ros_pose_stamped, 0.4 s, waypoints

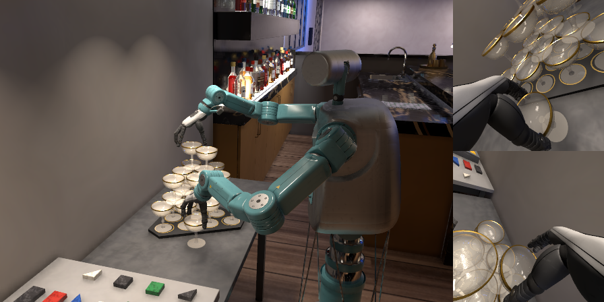R 650 -46 323, 0 0 -100, 87 50 0, 96, tips 15 -9 124, 21 103 125, 4 103 125. L 541 200 106, 0 0 -100, -87 50 0, 80, tips 15 0 125, 21 -95 126, 4 -95 125. Base. Camera 81 1377 783, 27 -91 -31, -96 -28 1
right_pose: {position: {x: 0.6496, y: -0.0462, z: 0.3227}, orientation: {x: 0.502, y: 0.865, z: 0.001, w: 0.001}}
right_gripper: {position: 0.0960}
right_thumb: {thumb_x: 0.0151, thumb_y: -0.0091, thumb_z: 0.1239}
right_index: {index_x: 0.0214, index_y: 0.1025, index_z: 0.1253}
right_middle: {middle_x: 0.0036, middle_y: 0.1028, middle_z: 0.1251}
left_pose: {position: {x: 0.5407, y: 0.2000, z: 0.1060}, orientation: {x: 0.500, y: -0.866, z: -0.001, w: 0.001}}
left_gripper: {position: 0.0798}
left_thumb: {thumb_x: 0.0152, thumb_y: 0.0001, thumb_z: 0.1247}
left_index: {index_x: 0.0212, index_y: -0.0949, index_z: 0.1257}
left_middle: {middle_x: 0.0039, middle_y: -0.0945, middle_z: 0.1252}
base: {forward: 0.0000, left: 0.0000, turn_left: 0.000}

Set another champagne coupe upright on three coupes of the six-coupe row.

right_pose: {position: {x: 0.6502, y: -0.0677, z: 0.3524}, orientation: {x: 0.502, y: 0.865, z: 0.001, w: 0.001}}
right_thumb: {thumb_x: 0.0152, thumb_y: -0.0083, thumb_z: 0.1240}
right_index: {index_x: 0.0213, index_y: 0.1024, index_z: 0.1254}
right_middle: {middle_x: 0.0037, middle_y: 0.1031, middle_z: 0.1250}
left_pose: {position: {x: 0.5429, y: 0.1975, z: 0.1820}, orientation: {x: 0.500, y: -0.866, z: -0.001, w: 0.001}}
left_gripper: {position: 0.0649}
left_thumb: {thumb_x: 0.0153, thumb_y: -0.0123, thumb_z: 0.1255}
left_index: {index_x: 0.0210, index_y: -0.0872, index_z: 0.1265}
left_middle: {middle_x: 0.0042, middle_y: -0.0898, middle_z: 0.1253}
base: {forward: 0.0002, left: 0.0000, turn_left: 0.000}
